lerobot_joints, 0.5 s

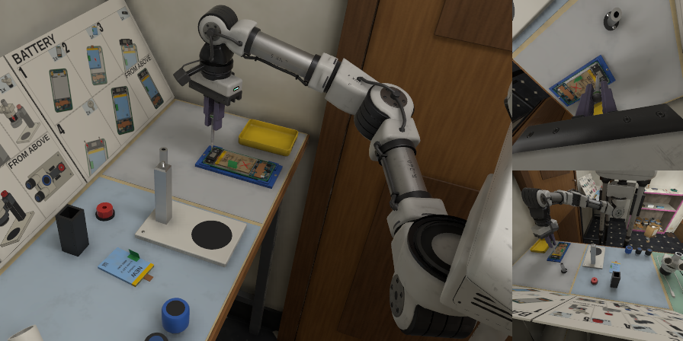R joints 61 106 -82 71 -77 102 -70, 787 -244 976, 0 0 -100, 99 -14 0, 14. Torso joints 530. Base. Camera 281 561 1577, 34 -72 -61, -86 -50 10
{"j1.pos": 61.0, "j2.pos": 106.1, "j3.pos": -82.2, "j4.pos": 70.7, "j5.pos": -77.1, "j6.pos": 102.4, "j7.pos": -69.8, "grip.pos": 13, "t1.pos": 530.1, "forward.pos": 0.0, "left.pos": 0.0, "turn_left.pos": 0.0}

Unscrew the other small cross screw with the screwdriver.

{"j1.pos": 60.9, "j2.pos": 108.5, "j3.pos": -86.3, "j4.pos": 68.6, "j5.pos": -73.7, "j6.pos": 100.1, "j7.pos": -10.6, "grip.pos": 0, "t1.pos": 530.1, "forward.pos": 0.0, "left.pos": 0.0, "turn_left.pos": 0.0}
